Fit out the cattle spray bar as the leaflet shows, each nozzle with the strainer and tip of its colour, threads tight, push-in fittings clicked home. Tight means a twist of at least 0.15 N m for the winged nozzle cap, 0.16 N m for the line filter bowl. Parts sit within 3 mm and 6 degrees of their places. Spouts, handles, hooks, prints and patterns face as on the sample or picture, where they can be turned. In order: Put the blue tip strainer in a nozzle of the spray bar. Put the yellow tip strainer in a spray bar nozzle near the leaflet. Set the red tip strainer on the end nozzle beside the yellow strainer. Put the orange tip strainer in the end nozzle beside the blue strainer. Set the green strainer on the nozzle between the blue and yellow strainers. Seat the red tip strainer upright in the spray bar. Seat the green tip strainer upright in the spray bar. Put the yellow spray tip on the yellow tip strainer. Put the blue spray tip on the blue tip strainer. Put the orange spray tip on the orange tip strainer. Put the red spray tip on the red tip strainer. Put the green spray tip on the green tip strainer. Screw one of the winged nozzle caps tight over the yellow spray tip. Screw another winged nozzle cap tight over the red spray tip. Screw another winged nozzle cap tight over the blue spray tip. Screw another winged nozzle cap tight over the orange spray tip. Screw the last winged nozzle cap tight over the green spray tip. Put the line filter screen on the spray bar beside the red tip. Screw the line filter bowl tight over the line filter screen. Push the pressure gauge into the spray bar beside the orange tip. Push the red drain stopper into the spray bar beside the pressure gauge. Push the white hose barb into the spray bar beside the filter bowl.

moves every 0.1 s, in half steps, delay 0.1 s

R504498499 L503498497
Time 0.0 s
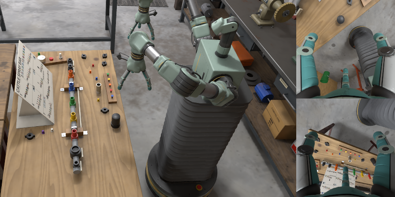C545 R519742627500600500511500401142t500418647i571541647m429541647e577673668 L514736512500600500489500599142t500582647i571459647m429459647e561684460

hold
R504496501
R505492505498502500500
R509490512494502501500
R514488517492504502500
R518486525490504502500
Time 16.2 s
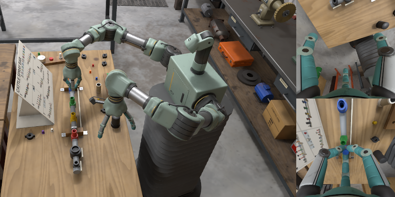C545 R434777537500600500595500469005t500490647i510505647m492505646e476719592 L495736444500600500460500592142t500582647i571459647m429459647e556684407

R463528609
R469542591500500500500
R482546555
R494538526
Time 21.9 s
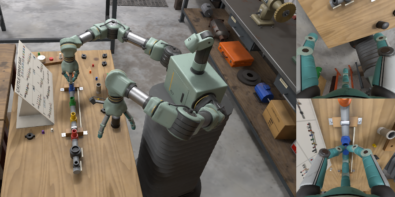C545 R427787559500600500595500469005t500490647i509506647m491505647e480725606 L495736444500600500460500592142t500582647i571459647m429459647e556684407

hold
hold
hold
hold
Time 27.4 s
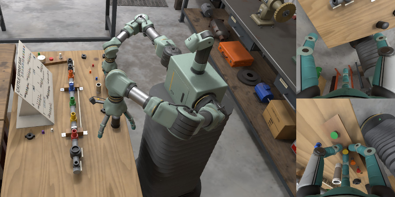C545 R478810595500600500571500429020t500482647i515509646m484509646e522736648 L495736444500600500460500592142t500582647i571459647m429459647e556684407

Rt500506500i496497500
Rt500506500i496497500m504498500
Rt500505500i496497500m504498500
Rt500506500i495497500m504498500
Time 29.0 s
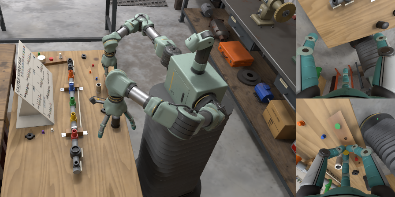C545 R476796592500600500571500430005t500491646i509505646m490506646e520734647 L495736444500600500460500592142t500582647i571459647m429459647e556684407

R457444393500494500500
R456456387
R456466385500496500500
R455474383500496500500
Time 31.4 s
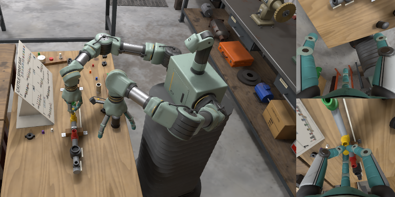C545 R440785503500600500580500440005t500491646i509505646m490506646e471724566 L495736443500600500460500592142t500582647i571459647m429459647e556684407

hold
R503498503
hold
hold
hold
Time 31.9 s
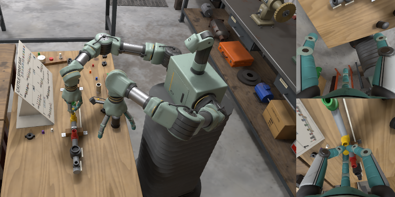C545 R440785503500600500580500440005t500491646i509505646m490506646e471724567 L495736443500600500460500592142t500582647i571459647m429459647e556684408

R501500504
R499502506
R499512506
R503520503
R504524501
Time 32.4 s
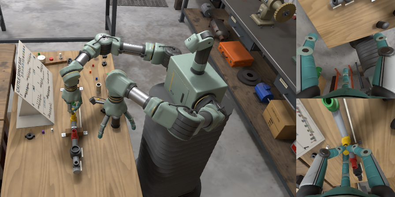C545 R439787504500600500580500440005t500491646i509505646m490506646e471725567 L495736443500600500460500592142t500582647i571459647m429459647e556684408

R504522501
R502514502500498500500
hold
hold
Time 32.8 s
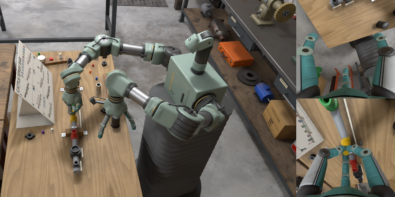C545 R439790504500600500581500441005t500491646i509505646m489506646e471727567 L495736443500600500460500592142t500582647i571459647m429459647e556684408

hold
Rt500506497i493496496m508496495
R502504502t500502499i498499499m503498499
Rt500499500i501500500m499500500
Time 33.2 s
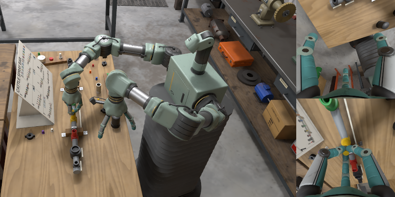C545 R439790504500600500581500441005t500491646i509505646m489506646e471727567 L495736443500600500460500592142t500582647i571459647m429459647e556684408

Rt500497500i502501500m498501500
Rt500496500i503501500m497501500
Rt500495500i504502500m497502500
Rt500494500i505503500m496503500
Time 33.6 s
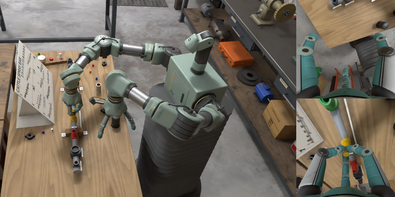C545 R439791504500600500581500441011t500488646i511506646m487508646e471727567 L495736443500600500460500592142t500582647i571459647m429459647e556684408

Rm497502500
Rt500497501i503502501
R502494502t500495501i504503501m497501501
R502480502
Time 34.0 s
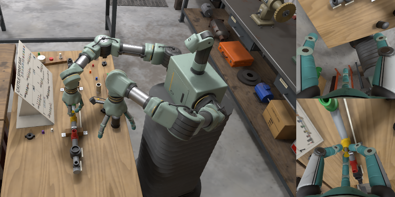C545 R439791504500600500581500441020t500482646i516509646m484510646e471727567 L495736443500600500460500592142t500582647i571459647m429459647e556684408

R505466505m498501500
R521456528
R541458556
R558470585
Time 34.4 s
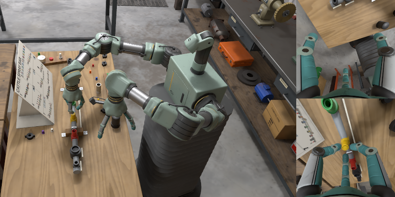C545 R441785506500600500581500441027t500479647i518511647m481511646e471725569 L495736443500600500460500592142t500582647i571459647m429459647e556684408

R570484601
R574494609
R574498610
R574502609
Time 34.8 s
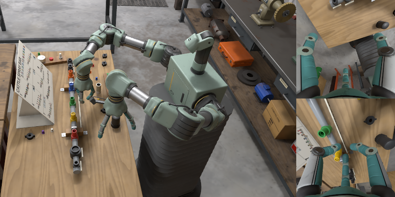C545 R452783524499600500581500441027t500479647i518511647m481511646e474723588 L495736444500600500460500592142t500582647i571459647m429459647e556684407

R575504608
R575506606
R575508608e558510602
R575516606e566508602
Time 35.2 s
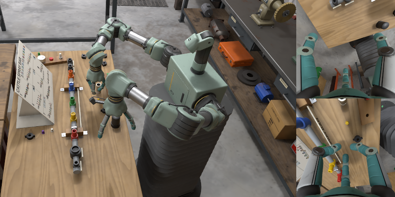C545 R465784543499600500581500441027t500479647i518511647m481511646e482724609 L495736444500600500460500592142t500582647i571459647m429459647e556684408

R573524605e571516597
R572536601
R566548594
R554566576
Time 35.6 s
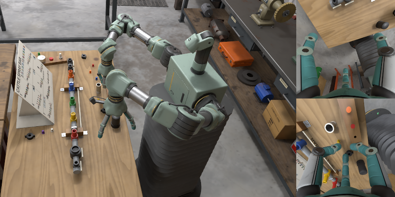C545 R477789562500600500581500441027t500479647i518511647m481511646e495727627 L495736444500600500460500592142t500582647i571459647m429459647e556684408

R539574555
R523564530
R512546510
R504524501
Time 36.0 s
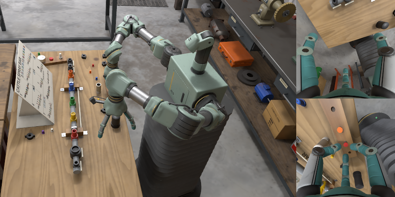C545 R483801571500600500581500441027t500479647i518511647m481511646e505733637 L495736444500600500460500592142t500582647i571459647m429459647e556684408

hold
hold
hold
R502508500
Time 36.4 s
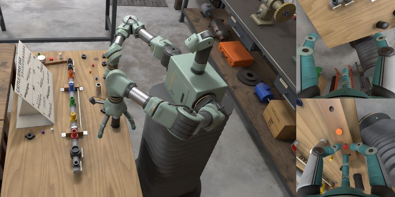C545 R483804571500600500581500441027t500479647i518511647m481511646e505734637 L495736444500600500460500592142t500582647i571459647m429459647e556684408

R502522498t500503500i498498500m502499500
R502532498t500504499i495497498m504498499
R502532498t500502500i498499500m502499500
R502522500t500503499i496498499m503498499
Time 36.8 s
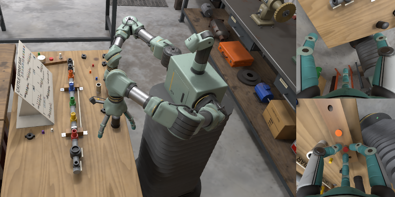C545 R483808571500600500581500441021t500481646i516509646m483510646e504735637 L495736444500600500460500592142t500582647i571459647m429459647e556684408

R502510500500498500500t500499500i501500501m500500501
R504500499
R504496499t500503501i498498501m502499501
Rt500504500i496498500m504498500
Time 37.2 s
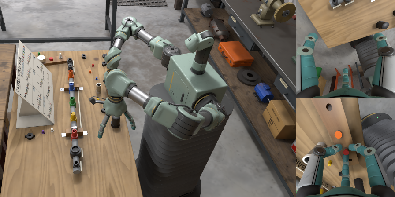C545 R483810571500600500581500442021t500481646i516509647m484509647e504736637 L495736444500600500460500592142t500582647i571459647m429459647e556684408

Rt500505500i495497500m505497500
Rt500506500i495497500m505497500
Ri495497500m505497500
Rt500505500i495497500m505497500
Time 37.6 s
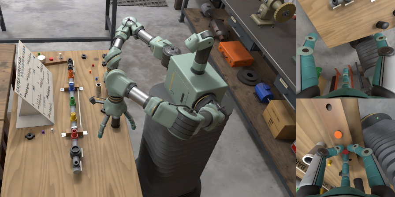C545 R483810571500600500581500442010t500487647i511506647m488507647e504736637 L495736444500600500460500592142t500582647i571459647m429459647e556684408

Rt500502499i497499498m503498498
Rt500505497i493496495m507496495
Rt500508495i489494492m511493492
Ri490494494m511494494
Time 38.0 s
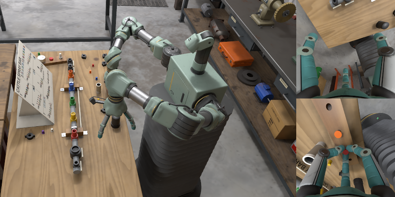C545 R483810571500600500581500442006t500489647i509505647m490506647e504736637 L495736444500600500460500592142t500582647i571459647m429459647e556684408

R502494500t500505497i493496496m509495495
R502480500
R502460498
R499432488m508495496
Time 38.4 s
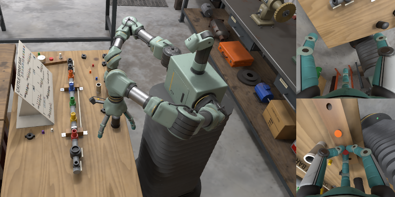C545 R483809571500600500581500442005t500489646i509505646m490506646e504736637 L495736444500600500460500592142t500582647i571459647m429459647e556684408

R494408473500496500500
R481402445e451460454
R472410420500494500500
R463428398500494500500t500506498i491496496m510495495
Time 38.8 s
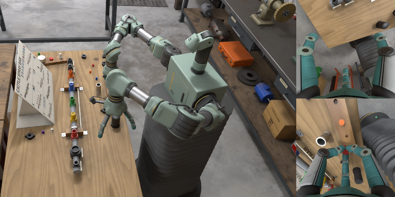C545 R481794566500600500582500443006t500489646i509505646m490505647e501732634 L495736444500600500460500592142t500582647i571459647m429459647e556684408

R459444388500494500500t500505498i493497497m509496496
R457458381500494500500
R456468379500494500500i492497496
R456476379500494500500m508495495
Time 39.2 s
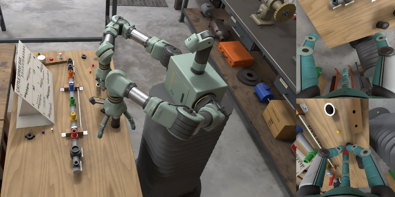C545 R473785546500600500584500446006t500489646i509505647m490506647e487725618 L495736443500600500460500592142t500582647i571459647m429459647e556684408

R456480379500494500500
R454484377500494502500
R456488375498494502500
R454492375498494502500
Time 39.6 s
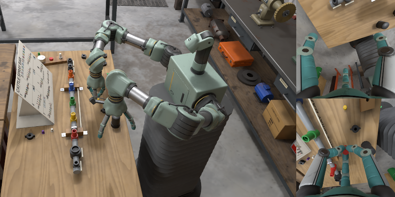C545 R465782524501600501586500449006t500489646i509505647m490506647e477722596 L495736444500600500460500592142t500582647i571459647m429459647e556684408

R454494377498494500500t500506497i491496495m510495495
R454496377500494500500t500507497i490495495m511494494
R454496379500494502500t500508496i489494494m512494493
R456496379498494502500
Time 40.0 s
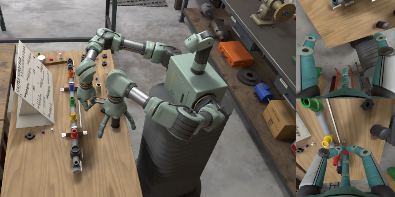C545 R456781502501600501588499453005t500490646i509505646m490506647e472721573 L495736443500600500460500592142t500582647i571459647m429459647e556684408

R456498379498494502500
R459504388i489495494
R464512404498496502500
R476520438498496502500
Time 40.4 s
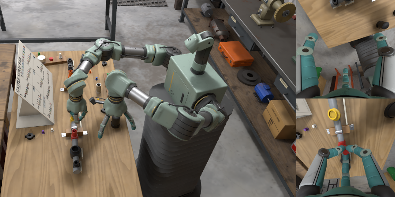C545 R448782481501600501590500456005t500490646i509505646m490506646e473721549 L495736443500600500460500592142t500582647i571459647m429459647e556684408

R490524472
R499516494t500506497i491496495m510494494
Rt500505498i493497496m509495496
hold
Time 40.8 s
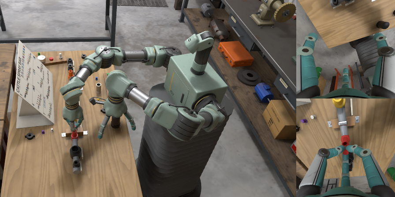C545 R446785475500600500590500457005t500490646i509505646m490506646e475724539 L495736443500600500460500592142t500582647i571459647m429459647e556684408

R503498503
hold
hold
R499500504
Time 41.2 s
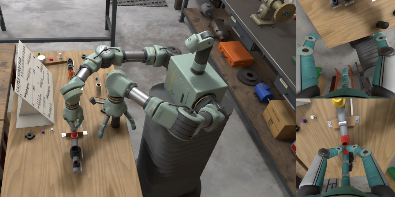C545 R446786475500600500590500457005t500490646i509505646m490506647e475724540 L495736443500600500460500592142t500582647i571459647m429459647e556684408

R498502509
R498510509
R501518506
R503524503
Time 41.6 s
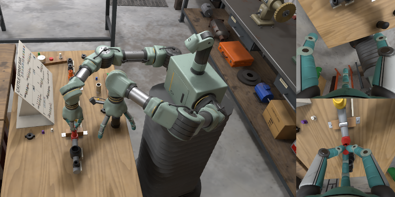C545 R445787476500600500590500457005t500490646i509505646m490506647e475724540 L495736443500600500460500592142t500582647i571459647m429459647e556684408

R502524502
R502516502
Ri492496496m510495494
Rt500505497i491495495m511494493
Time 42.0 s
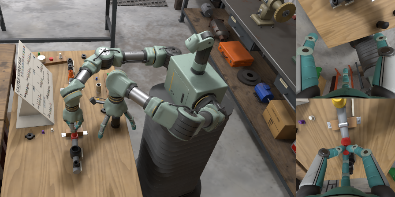C545 R446790475500600500590500457005t500490646i509505646m490506647e475726540 L496736443500600500460500592142t500582647i571459647m429459647e556684408

Rt500506497i490494495m512493493
Ri489494494
Rt500505498i492496496m509495495
R503506503t500502500i497499499m503498499
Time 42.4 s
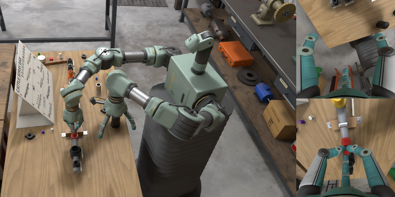C545 R446790475500600500590500457005t500491646i509505646m490506646e475727540 L495736443500600500460500592142t500582647i571459647m429459647e556684408

Rt500499500i501500500m499500500
R501504504t500498500i502501500m498501500
Rt500496500i503501500m497501500
Rt500495500i504502500m497502500
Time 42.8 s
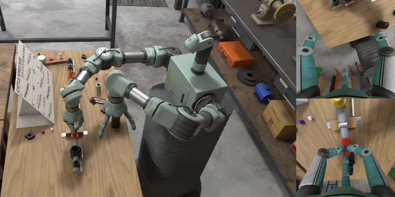C545 R445791475500600500590500457009t500489646i511506646m489507647e475727540 L495736443500600500460500592142t500582647i571459647m429459647e556684408

Rt500494500i505503500m495503500
Rm494503500
Rm496502500
Rm499500500
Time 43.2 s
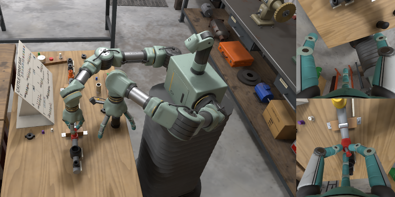C545 R445791476500600500590500457020t500483646i515509646m484510646e475727540 L495736443500600500460500592142t500582647i571459647m429459647e556684408

R502494502t500496500i503502500m498501500
R502480502t500496501
R506464509
R517456539
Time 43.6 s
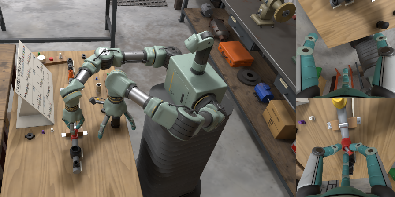C545 R445789475500600500590500457025t500479646i518510646m482511646e475726540 L495736443500600500460500592142t500582647i571459647m429459647e556684408

R527460576
R537472609
R543486628
R546494633
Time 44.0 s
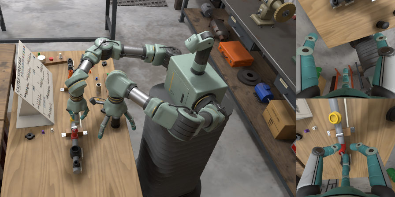C545 R450783488499600500590501457027t500478647i518511646m482511646e473722553 L495736443500600500460500592142t500582647i571459647m429459647e556684407

R546498633
R546498631
R546500631
R546500631
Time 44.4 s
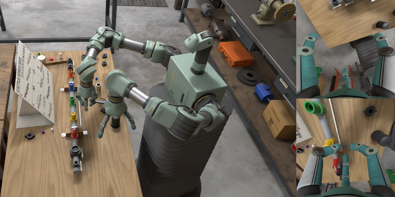C545 R457783512499600500590500457027t500478647i518511646m482511646e472721578 L495736444500600500460500592142t500582647i571459647m429459647e556684408

R548502631
R548502631
R548506631
R546508631
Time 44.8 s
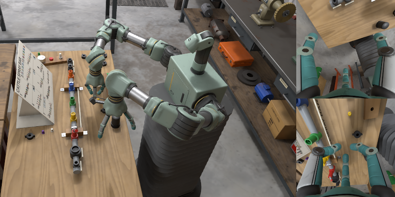C545 R465784535499600500590500457027t500478647i518511646m482511646e479722601 L495736444500600500460500592142t500582647i571459647m429459647e556684408

R545512629
R545516627
R547522627
R544532625
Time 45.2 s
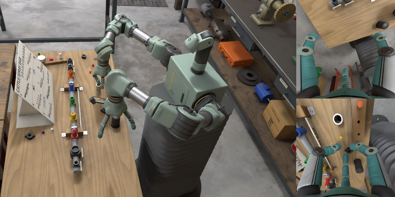C545 R473787558500600499590500457027t500478647i518511646m482511646e491726623 L495736444500600500460500592142t500582647i571459647m429459647e556684408

R543542619
R537560600
R530570577
R518564545
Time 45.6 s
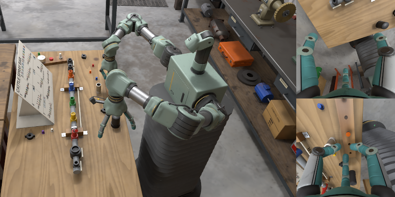C545 R479795579500600499590500457027t500478647i518511646m482511646e509732640 L495736444500600500460500592142t500582647i571459647m429459647e556684408

R510546518502502500500
R503524503
hold
hold
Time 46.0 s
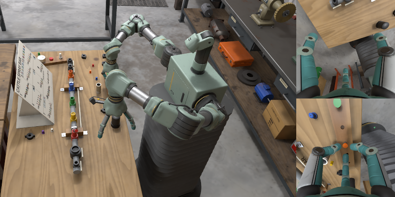C545 R481804583500600500590500456027t500478647i518511646m482511646e514734644 L495736444500600500460500592142t500582647i571459647m429459647e556684408

hold
R503510503
R501522506t500503500i498499500m502499500
R499532506t500504499i496498499m504498499
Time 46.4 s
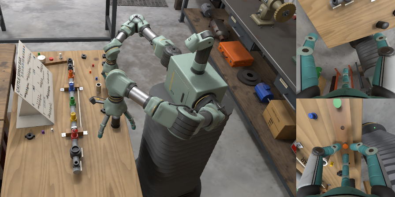C545 R481805583500600500590500456027t500478647i518511646m482511646e514734644 L495736444500600500460500592142t500582647i571459647m429459647e556684408

R498532502t500502500i498499500m502499500
R502522500t500503499i497498499m503498499
Rt500500501i500500501m500500501
Rt500499500
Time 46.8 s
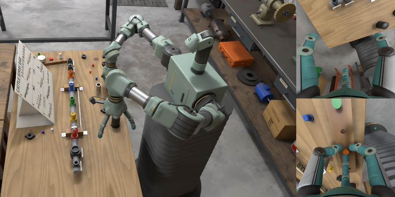C545 R480810584500600500590500456020t500482646i515509646m485509646e513735643 L495736444500600500460500592142t500582647i571459647m429459647e556684408

Rt500503501i498499501m502499501
Rt500505500i496497500m504497500
Ri495497500m505497500
Rt500506500i495497500m505497500
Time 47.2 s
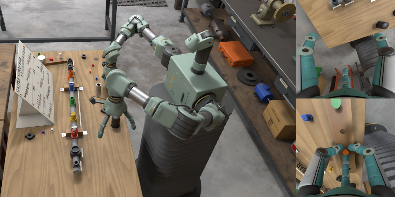C545 R480810584500600500590500456015t500485647i513508647m486508647e514736644 L495736444500600500460500592142t500582647i571459647m429459647e556684408

Rt500506500i495497500m505497500
Rt500506500i495497500m505497500
Rt500502499i497498498m504498498
Rt500505497i493496495m508495495
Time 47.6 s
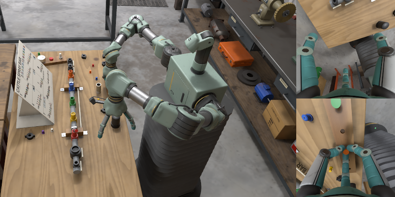C545 R480810584500600500590500456007t500490648i510506648m489506648e514736644 L495736444500600500460500592142t500582647i571459647m429459647e556684408

Rt500506496i491495494m510494493
hold
R502494500m509495495
R502482500
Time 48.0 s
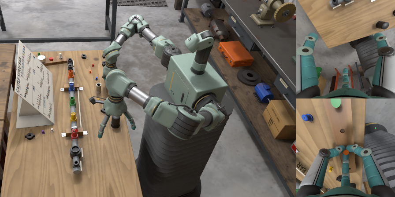C545 R480810584500600500590500456005t500490647i510505647m490506647e514736644 L495736444500600500460500592142t500582647i571459647m429459647e556684408

R502464500
R496434501
R488408501
R465396500
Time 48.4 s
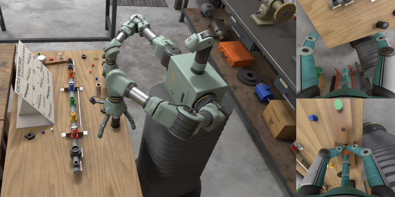C545 R480803584500600500590500456005t500490647i510505647m490506647e514735644 L495736444500600500460500592142t500582647i571459647m429459647e556684408

R441400501
R415416503t500506496i490496494m510494494e456470469
R398434504500502500500t500505497i491496495m509495495e449468462
R389452507i492497496e443468455
